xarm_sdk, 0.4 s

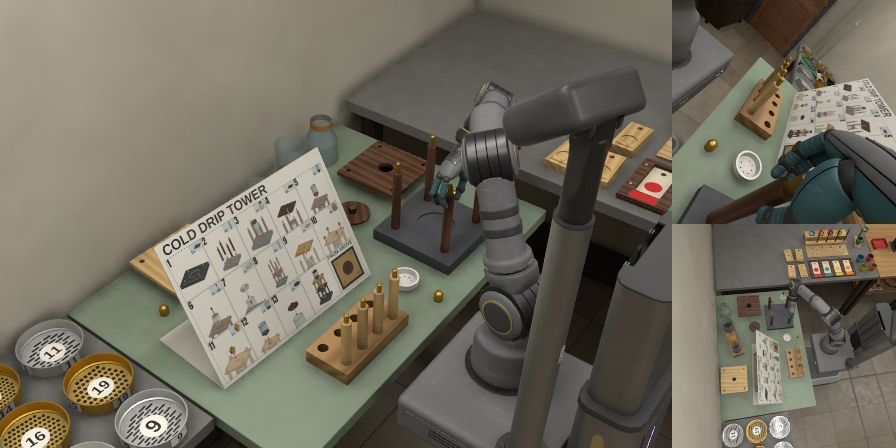R 326 -210 171, 0 0 -100, 29 96 0, 26, tips 12 20 104, 20 58 105, 5 59 105. Base. Camera -352 1017 1237, 48 -61 -63, -79 -62 -1
arm.set_servo_cartesian([325.8, -209.7, 171.2, 179.8, 0.2, 163.3])
arm.set_gripper_position(276)
arm.move_thumb(12.3, 19.7, 103.9)
arm.move_index(20.4, 58.4, 105.0)
arm.move_middle(4.9, 58.5, 104.8)
base.move(0.0, 0.0, 0.0)

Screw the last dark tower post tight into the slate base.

arm.set_servo_cartesian([326.4, -209.9, 171.9, 180.2, 0.0, 159.9])
arm.set_gripper_position(166)
arm.move_thumb(12.5, 25.1, 103.9)
arm.move_index(20.4, 51.9, 105.1)
arm.move_middle(5.6, 52.0, 104.9)
base.move(-0.1, 0.0, 0.0)
